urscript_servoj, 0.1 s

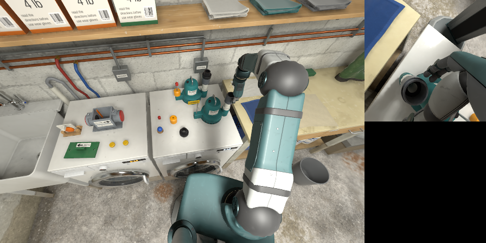R joints -5 46 78 56 169, 681 49 234, 58 17 -79, -76 -23 -61, 83, tips 16 -2 124, 21 96 125, 4 96 125. Torso joints 792. Base. Head 15 58. Camera 7 191 879, 51 14 -85, 26 -97 0
servoj([-0.0918, 0.7994, 1.3608, 0.9732, 2.9454])
rq_move(35)
set_thumb([0.016, -0.002, 0.124])
set_index([0.021, 0.096, 0.125])
set_middle([0.004, 0.096, 0.125])
set_torso([0.792])
set_base([0.000, 0.000, 0.0000])
set_head([0.2624, 1.0117])

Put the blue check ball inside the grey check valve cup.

servoj([-0.1115, 0.6916, 1.4476, 0.9499, 2.8080])
rq_move(88)
set_thumb([0.016, 0.010, 0.124])
set_index([0.021, 0.083, 0.125])
set_middle([0.004, 0.084, 0.125])
set_base([0.000, 0.000, 0.0002])
set_head([0.2601, 1.0105])
